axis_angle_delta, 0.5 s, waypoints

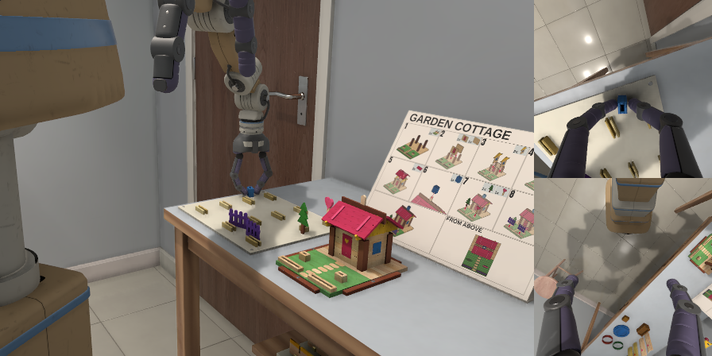R 346 -50 386, 0 0 -100, 0 100 0, 126, tips 0 -74 146, 0 74 147. L 66 750 19, 0 0 -100, 79 62 1, 15, tips 0 16 146, 0 -16 147. Base. Camera 536 -445 417, -32 91 -28, 94 34 3

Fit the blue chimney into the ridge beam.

right position: 0.0 0.0 0.0; rotation: 0.26 -0.95 0.18 0.1
left position: 0.0 0.0 0.0; rotation: -0.02 0.66 -0.75 0.7; gripper: 0.0; thumb: 0.0 -1.9 -0.8; index: 0.0 2.6 -1.2
base: 0.0 0.0 0.0
